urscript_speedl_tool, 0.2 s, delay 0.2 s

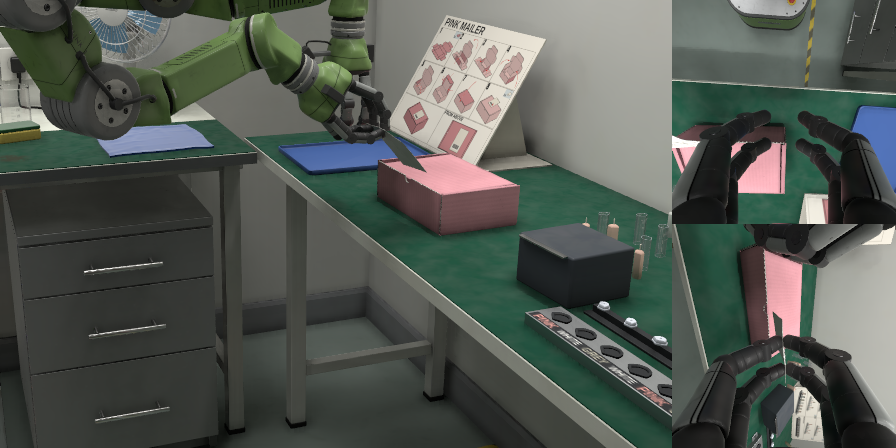R 70 354 1524, 74 58 34, 52 -81 25, 0, tips 18 -7 144, 18 6 145, -18 7 145, -18 -5 144. L 23 377 1668, 0 100 0, -41 0 91, 29, tips 19 22 147, 18 -22 147, -18 -23 147, -18 22 147. Base. Camera 1281, 1 32 95, 100 -2 0

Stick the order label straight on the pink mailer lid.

speedl(in_tool([0.009, -0.004, -0.004, 0.00, 0.00, 0.00]), a=5) # right
rq_move(255) # right
set_thumb([0.000, 0.000, 0.000]) # right
set_index([0.000, 0.000, 0.000]) # right
set_middle([0.000, 0.000, 0.000]) # right
set_ring([0.000, 0.000, 0.000]) # right
speedl(in_tool([0.000, 0.002, 0.000, 0.00, 0.00, 0.00]), a=5) # left
rq_move(196) # left
set_thumb([0.000, 0.000, 0.000]) # left
set_index([0.000, 0.000, 0.000]) # left
set_middle([0.000, 0.000, 0.000]) # left
set_ring([0.000, 0.000, 0.000]) # left
set_base([0.000, 0.000, 0.00])
